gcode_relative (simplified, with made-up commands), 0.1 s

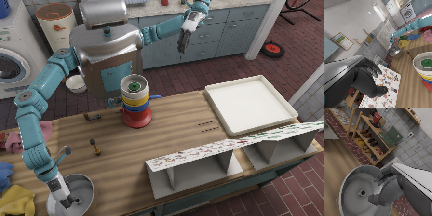R 680 -437 955, -11 1 -99, 99 -4 -11, 39, tips 15 19 125, 24 74 126, 7 74 126. L 497 200 1314, 10 -14 -98, -56 81 -18, 37, tips 15 -21 124, 24 -73 125, 7 -73 125. Base. Camera 1018 -246 1767, -51 35 -79, 52 85 4

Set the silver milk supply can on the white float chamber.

T1 G91 G1 X0.0 Y-0.5 Z-0.2 A0.0 B0.0 C0.0 S39.8
T2 G91 G1 X0.0 Y0.0 Z0.0 A0.0 B0.0 C0.0 S36.3
